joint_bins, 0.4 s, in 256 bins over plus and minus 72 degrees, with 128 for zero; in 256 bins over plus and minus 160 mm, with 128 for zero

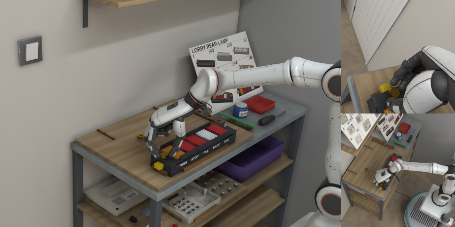R joints -14 4 108 18 46 -62, 582 223 92, -1 0 -100, 70 71 0, 27, tips 22 43 177, 34 91 178, 8 91 178, -14 57 94, -30 55 85. Torso joints 384. Camera -462 1258 969, 63 -63 -45, -68 -73 7

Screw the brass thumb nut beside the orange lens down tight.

128 128 128 128 128 128 36 129 133 128 128 123 128 128 123 128 128 128 128 128 128 128 128
